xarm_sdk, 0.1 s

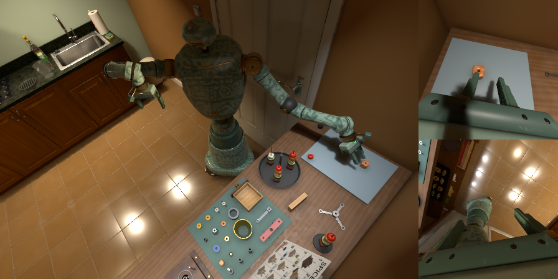R 365 -240 1280, 0 0 -100, 0 -100 0, 110. L 417 778 932, 49 49 -72, 71 -70 1, 40. Base. Camera 1042 301 1980, -55 -24 -80, -16 97 -19
right.set_servo_cartesian([364.9, -240.2, 1280.1, -179.9, 0.2, 0.0])
right.set_gripper_position(850)
left.set_servo_cartesian([416.6, 778.1, 932.1, 179.3, -44.0, 46.1])
left.set_gripper_position(311)
base.move(0.0, 0.0, 0.0)

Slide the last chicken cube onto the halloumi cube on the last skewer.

right.set_servo_cartesian([364.7, -240.3, 1280.2, -179.9, 0.3, 0.0])
left.set_servo_cartesian([418.6, 808.2, 924.1, 179.5, -44.5, 51.8])
base.move(0.1, 0.0, 0.0)
